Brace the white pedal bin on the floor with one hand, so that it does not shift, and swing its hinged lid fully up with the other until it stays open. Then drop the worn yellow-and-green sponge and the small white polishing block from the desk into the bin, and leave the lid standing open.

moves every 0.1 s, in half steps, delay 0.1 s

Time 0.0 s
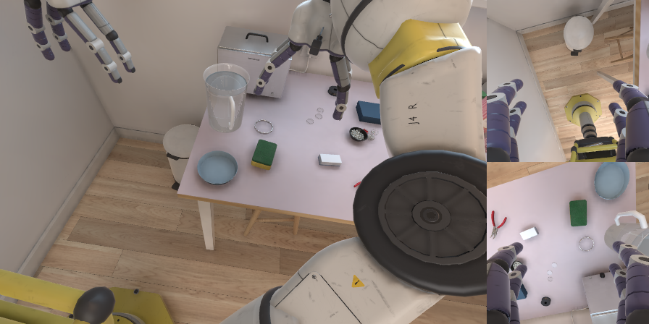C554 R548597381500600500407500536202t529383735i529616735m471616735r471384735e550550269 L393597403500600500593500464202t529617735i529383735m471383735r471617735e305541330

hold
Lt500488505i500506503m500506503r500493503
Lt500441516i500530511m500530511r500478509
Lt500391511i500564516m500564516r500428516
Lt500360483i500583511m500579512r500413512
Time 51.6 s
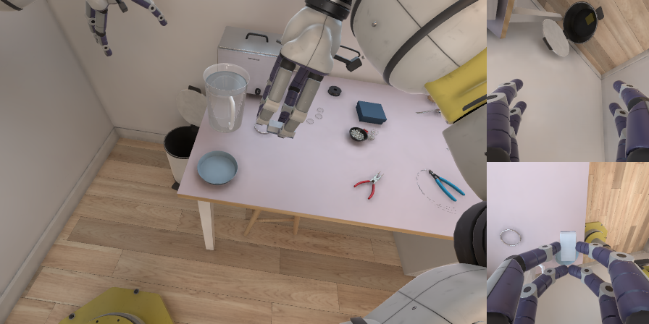C554 R520594350476594475484471406029t529474735i529529734m471512730r471489730e572544263 L403604468502590543422528444202t529617734i529383735m471383735r471617734e321576360

R392488510484512509500e459490549
R392492513484512509500e457492550
R388496515484512509500e457494550
R391500519484514509500e455498551
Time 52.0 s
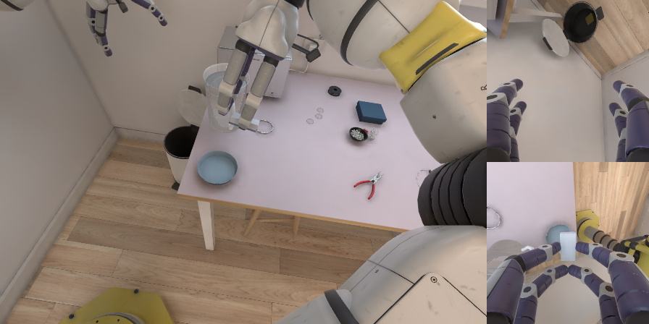C554 R496592352470589467477460411029t529474735i529529734m471512730r471489730e562541274 L403604468502590543422528444202t529617734i529383735m471383735r471617734e321576360

R396508522487514509500e459502546
R394514526489514508500e458506547
R396518530490516507500e458506545
R396522532490516507500e456510546
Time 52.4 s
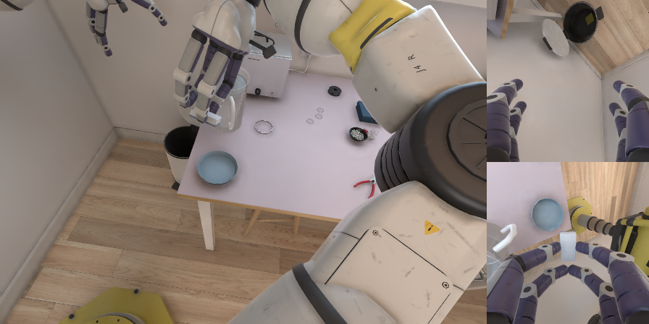C554 R473593357463585462471450418029t529474735i529529734m471512730r471489730e552541285 L403604468502590543422528444202t529617734i529383735m471383735r471617734e321576360

R402528535492516506500e457512543
R406534540493518505500e458514542
R405538543495518503500e457516540
R409544545497518502500e457518540
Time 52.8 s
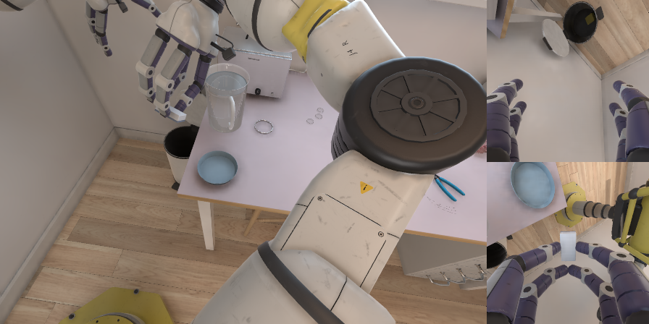C554 R451599364457581460463444426029t529474735i529529734m471512730r471489730e540544295 L403604468502590543422528444202t529617734i529383735m471383735r471617734e321576360

R414548549498520501500e459518536
R418554551501520502500e460516533
R425556553503520500500
R429562555503520498500
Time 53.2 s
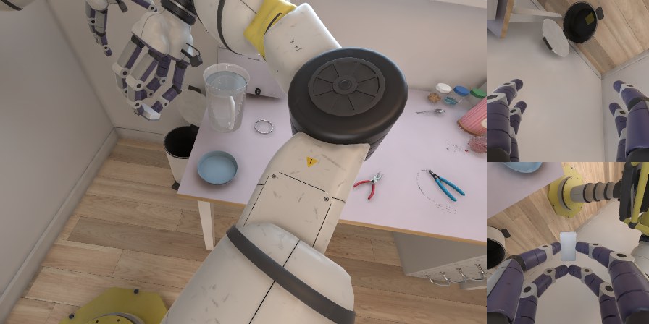C554 R433609375453580463454442433029t529474735i529529734m471512730r471489730e529548304 L403604468502590543422528444202t529617734i529383735m471383735r471617734e321576360

R435568561505522497500
R441570559509522496500
R448576561511522495500
R454578562511522492500
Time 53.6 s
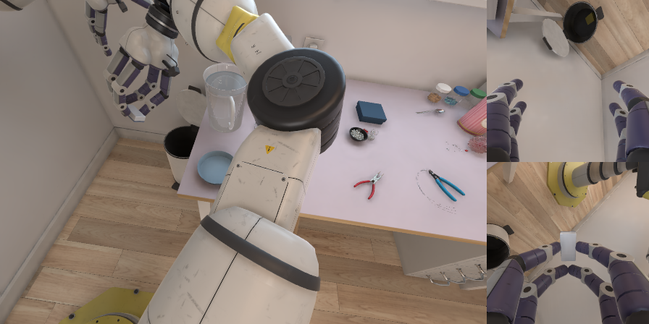C554 R419624387451582471443445440029t529474735i529529734m471512730r471489730e519553311 L403604468502590543422528444202t529617734i529383735m471383735r471617734e321576360

R463580565515522490500
R468582565516522488500
R475584565518522487500e471500508
R482586564520522486500e473498507
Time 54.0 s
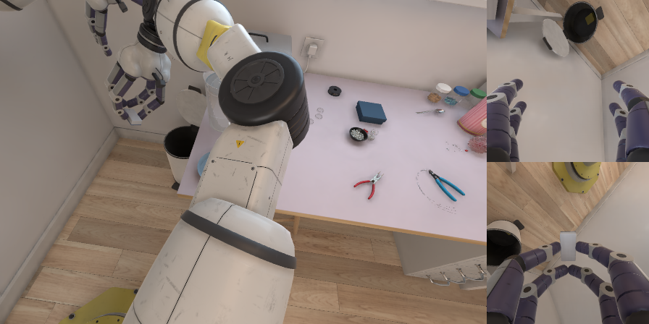C554 R411642401455588483430454445029t529474735i529529734m471512730r471489730e509557315 L403604468502590543422528444202t529617734i529383735m471383735r471617734e321576360

R490588566521522485500e473500507
R496590564523522484500e471498508
R502590562523522484500e470496506
R505588563524522483500
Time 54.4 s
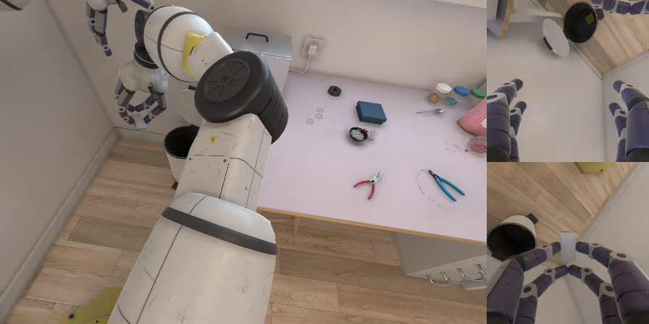C554 R409661415464593500419468451029t529474735i529529734m471512730r471489730e501559318 L403604468502590543422528444202t529617734i529383735m471383735r471617734e321576360

R512586562525522480500
R517588562527522479500e461504508
R522586558527520479500e465516510
R526590558527520479500e469534515
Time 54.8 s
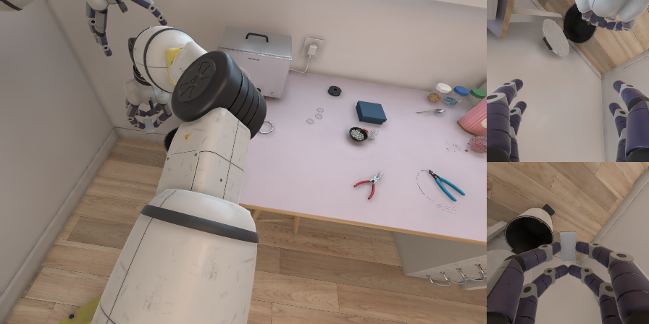C554 R412680429478596518409486461029t529474735i529529734m471512730r471489730e492563321 L402604468502590543422528444202t529617734i529383735m471383735r471617734e321576360

R527588559527522479500e467544516
R532588558528522478500e469552515
R535588556529520475500e470568516
R537586552527520476500e467578516
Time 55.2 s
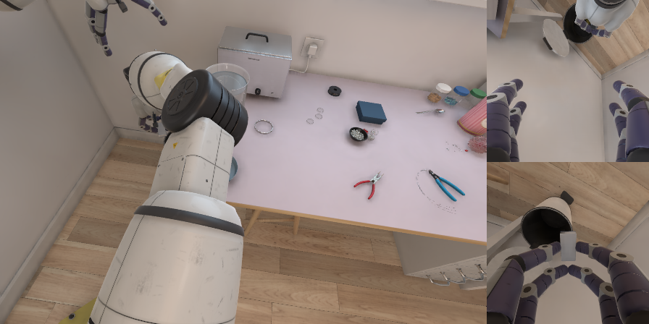C554 R419699442497594535404506474029t529474735i529529734m471512730r471489730e486577325 L403604468502590543422528445202t529617734i529383735m471383735r471617734e321576360

R536580551528520478500e469584512
R535576546527520479500e471594508
R531564537522516482500e472584505
R524546530520512486500e478564501
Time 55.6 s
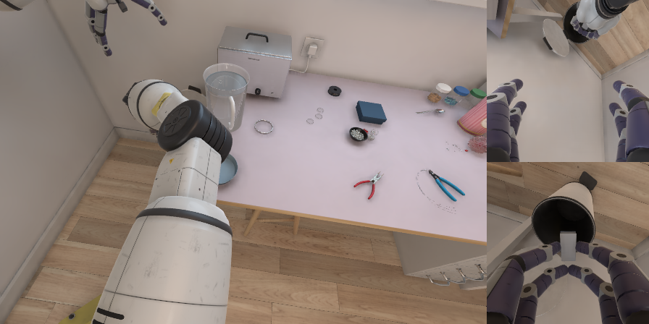C554 R428716452516587548403523491029t529474735i529529734m471512730r471489730e479597327 L403604468502590543422528444202t529617734i529383735m471383735r471617734e321576360

R514522517513506491500e489532498
Re497510500
hold
R500500500
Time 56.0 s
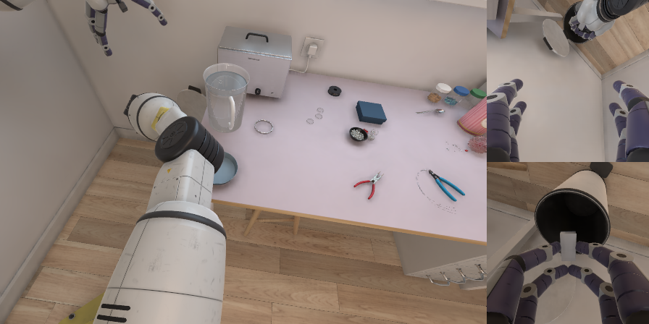C554 R430720455522582552404528496029t529474735i529529734m471512730r471489730e478601327 L403604468502590543422528445202t529617734i529383735m471383735r471617734e321576360

Rt500509497i500486495r500501499
Rt500503499i500495499m500499500r500501500
Rt500499500i500501500m500501500r500499500
Rt500497500i500503500m500503500r500497500
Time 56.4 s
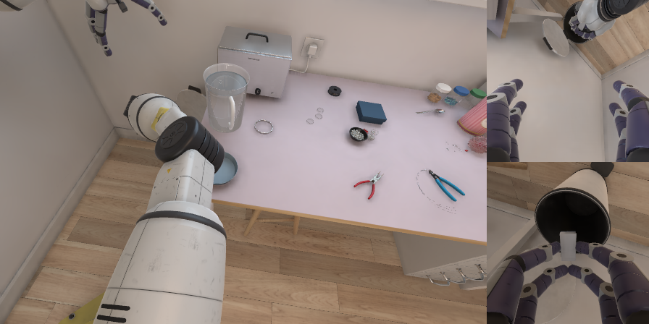C554 R430720455522582553404529496031t529473735i529530735m471512730r471488730e478601327 L403604468502590543422528445202t529617734i529383735m471383735r471617734e321576360

Rt500495500i500505500m500505500r500495500
Rt500484500i500516500m500522503r500477503
Rt500488500i500512500m500523504r500476504
Rt500494499i500505499m500520503r500480503
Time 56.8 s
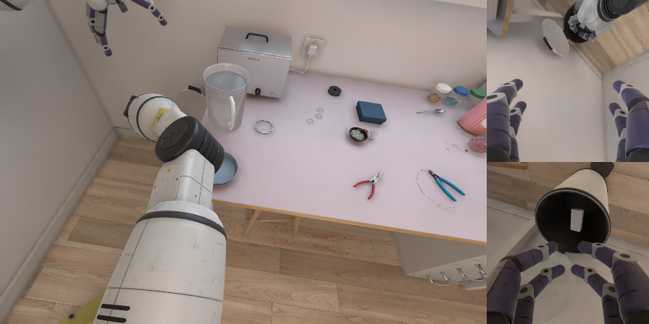C554 R430720455522582553404529496058t529459735i529542735m471530733r471470733e478601327 L403604468502590543422528445202t529617734i529383735m471383735r471617734e321576360

Ri500498500m500510502r500490502
Rt500501500i500498500m500505501
R500496500
R495482493500500497500e509496499
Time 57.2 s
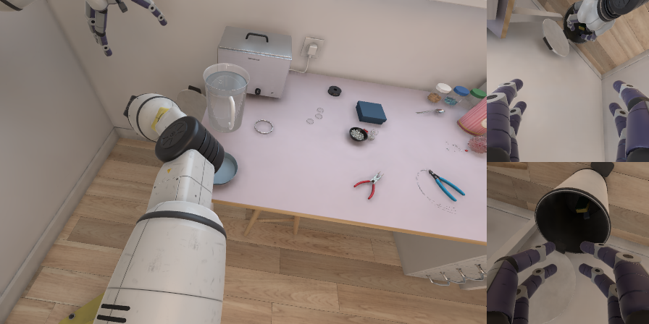C554 R430720455522582553404529496056t529459734i529541735m471540734r471460734e478601327 L403604468502590543422528445202t529617734i529383735m471383735r471617734e321576360

R488462486m500501500r500499500e519492499
R483442480501498494500
R483428476500498490500
R491420470498498484500
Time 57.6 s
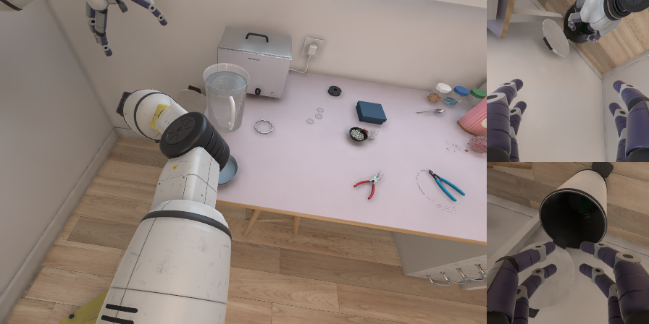C554 R427708451525580554406533495056t529460735i529541735m471540734r471459734e481595327 L403604468502590543422528445202t529617734i529383735m471383735r471617734e320576360

R503420463498498477500
R515438470497498475500
R517456476497498478500
R512478486
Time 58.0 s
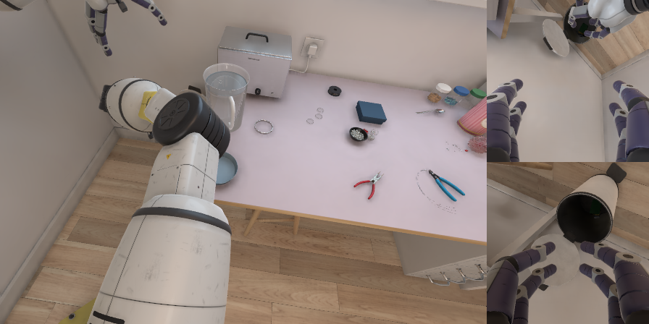C554 R430694445535576555412547492056t529460735i529541735m471541734r471459734e480583326 L403604468502590543422528445202t529617734i529383735m471383735r471617734e321576360

R507490495498502494500
hold
hold
R500500500
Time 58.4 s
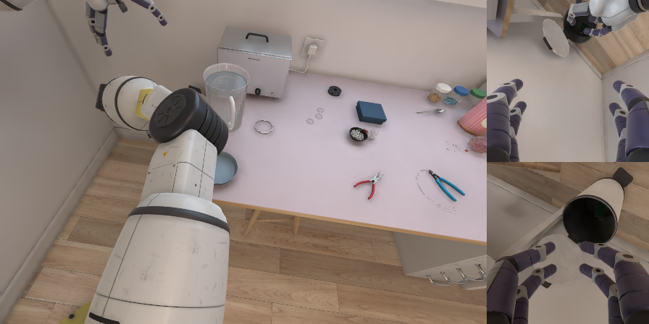C554 R430693444538575554413549492056t529460735i529541735m471541734r471459734e479583326 L402604468502590543422528445202t529617734i529383735m471383735r471617734e320576360

hold
hold
hold
hold
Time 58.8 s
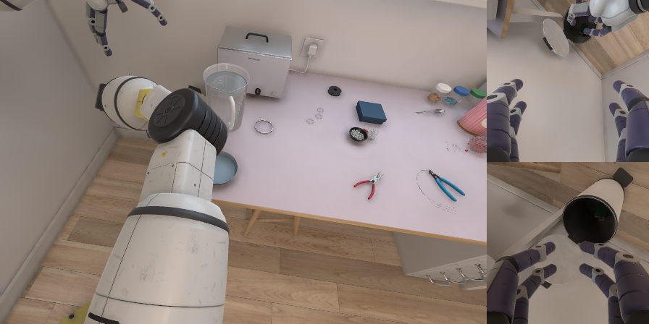C554 R430693444538575554413549493056t529460735i529541735m471541734r471459734e479583326 L403604468502590543422528445202t529617734i529383735m471383735r471617734e321576360

hold
hold
hold
hold
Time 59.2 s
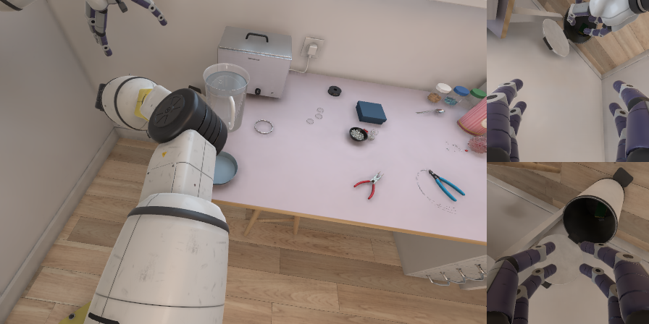C554 R431693444538575554413549493056t529460735i529541735m471541734r471459734e479583326 L403604468502590543422528445202t529617734i529383735m471383735r471617734e321576360

done
